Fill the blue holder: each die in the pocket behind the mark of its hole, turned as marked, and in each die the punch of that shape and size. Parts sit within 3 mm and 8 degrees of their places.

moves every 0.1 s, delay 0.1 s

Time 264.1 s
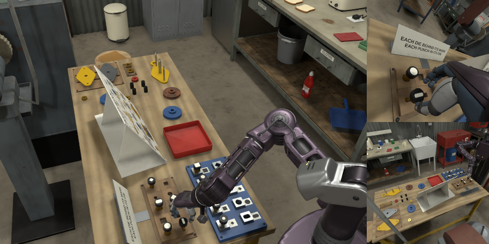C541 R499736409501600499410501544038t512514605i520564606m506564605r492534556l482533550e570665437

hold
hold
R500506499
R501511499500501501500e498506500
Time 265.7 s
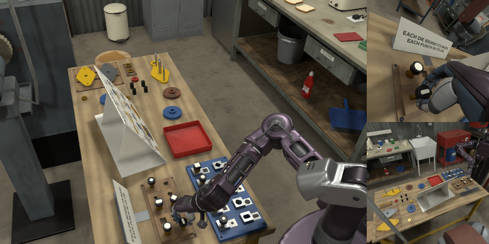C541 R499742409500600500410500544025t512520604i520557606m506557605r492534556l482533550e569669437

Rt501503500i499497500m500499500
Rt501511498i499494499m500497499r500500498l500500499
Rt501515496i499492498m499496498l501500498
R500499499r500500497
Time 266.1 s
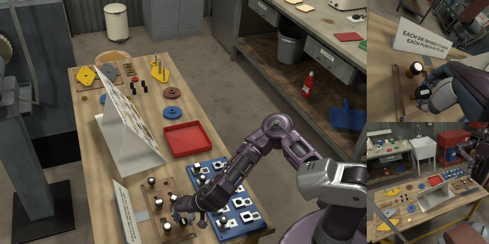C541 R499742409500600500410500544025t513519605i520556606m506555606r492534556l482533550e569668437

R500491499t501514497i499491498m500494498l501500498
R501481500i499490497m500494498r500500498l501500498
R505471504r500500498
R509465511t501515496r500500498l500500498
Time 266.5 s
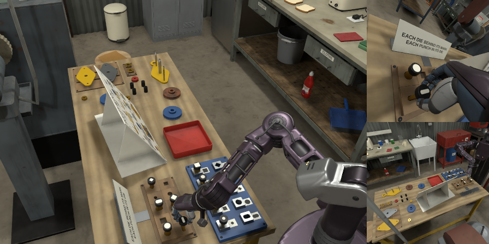C541 R499740409500600500410500544022t512521604i520556606m505555605r492534553l483533548e569666438

R517469522t501517495i498490497m500494498r500500498l500500498e530473505
R524478531t502519495m500493498r500500498
R530489539500499499500t503520494i498489496m500493497r500500498l500500498
R533496544r500501498
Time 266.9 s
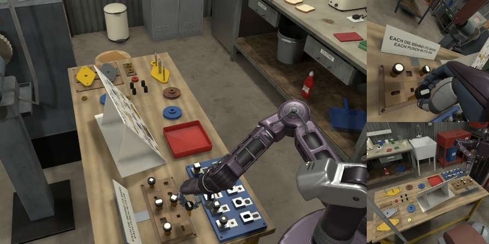C541 R505727417500600500410499544022t511521604i520555606m505554605r492534550l482533545e580657440

R532500544l500501499
R529504539e541502504
R523511530e528505502
R516516520r500501499l500501499
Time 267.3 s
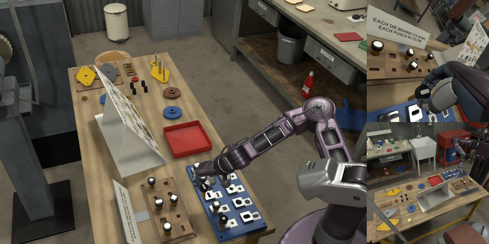C541 R518727435500600500410500544022t511521604i520556605m505554605r492534548l482534544e599658443

R509517511
R504514505
R501507500
hold
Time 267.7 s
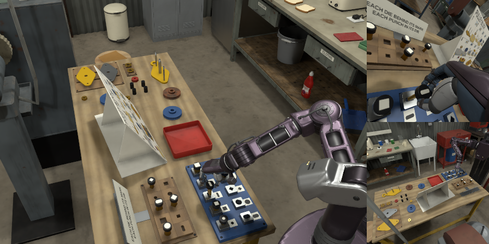C541 R522733441500600500410500544022t512521604i520556605m505554605r492535548l482535543e604661444

R499499498
hold
hold
R499500499500501501500
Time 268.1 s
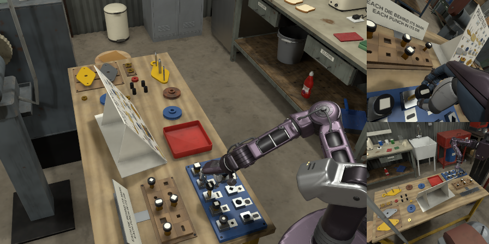C541 R522734441500600500410500544022t512521604i520556605m505554605r492535548l482535543e603662444

R499500500500503501500
R499502500500504501500
R499503499
R500505498
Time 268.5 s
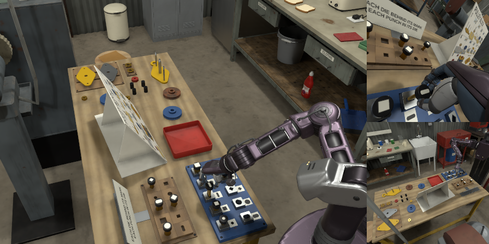C541 R522735441499600500412499547022t512521604i520556605m505554605r492535548l482535543e603663444

R500505499
R500505499
R500505499
R500505499
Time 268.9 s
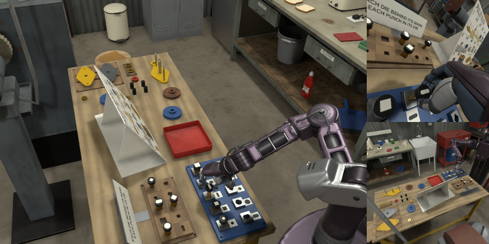C541 R522737441499600500412499547022t512521604i520556605m505554605r492535548l482535543e603665444

R499505499
R499505499
R499505499
R500505499
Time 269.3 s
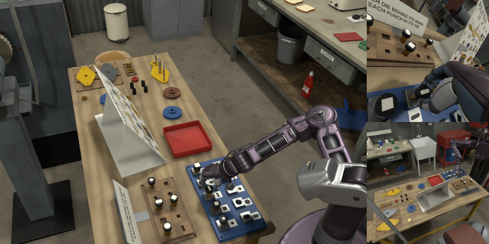C541 R522739441499600500412499547022t512521604i520556605m505554605r492535548l482535543e603666445

R500505499
R500503499
R499501499
hold
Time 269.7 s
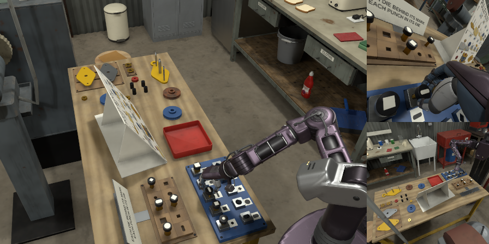C541 R522741441499600500412499547022t512521604i520556605m505554605r492535548l482535543e603668445

hold
hold
Rt502510498i499494499m500496499
Rt500501500i500499500m500499500
Rt500498500i500502500m500502500
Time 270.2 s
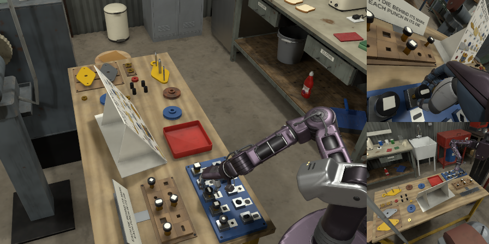C541 R522741441499600500412499547022t512521604i520556605m505554605r492535548l482535543e602668445

Rt500496500i500504500m500504500
Rt500493500i500508500m500509500r500500501l500500501
Rt501494500m500509500r500500503l501498502
Rt501497500i499504500m500506500r500499503l500499504
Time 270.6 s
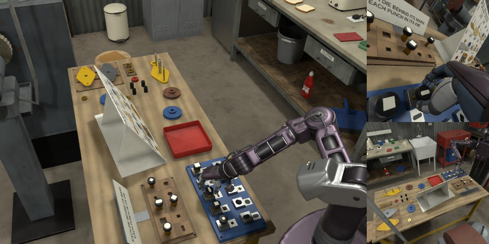C541 R522741441499600500412499547033t511515605i521562606m505560605r492535548l482535543e602668445

Rt501500500r500499506l500499503
Rr500499504
Rr500499504l500500501
Rl500500501
